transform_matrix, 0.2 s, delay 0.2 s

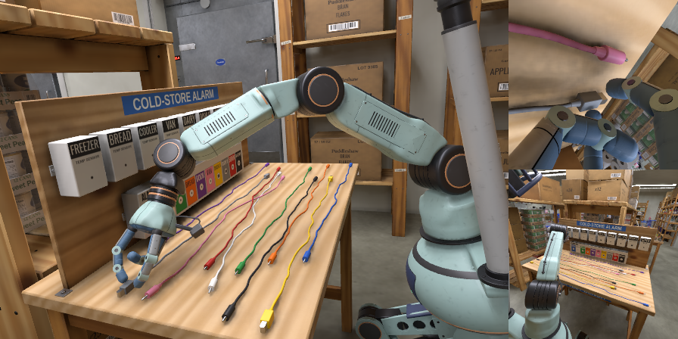R 548 470 22, 7 61 -79, 10 78 62, 33, tips 0 28 102, 20 11 147, -20 11 146. Base. Camera 103 909 371, 37 -89 -26, -93 -36 -8
matrix: -0.993 0.096 0.074 0.548 0.121 0.780 0.614 0.470 0.001 0.618 -0.786 0.022; gripper: 0.033; thumb: 0.000 0.028 0.102; index: 0.020 0.011 0.147; middle: -0.020 0.011 0.146
base: 0.000 0.000 0.000

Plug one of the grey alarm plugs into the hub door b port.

matrix: -0.993 0.090 0.071 0.547 0.114 0.777 0.619 0.471 0.000 0.623 -0.782 0.016; index: 0.020 0.010 0.146
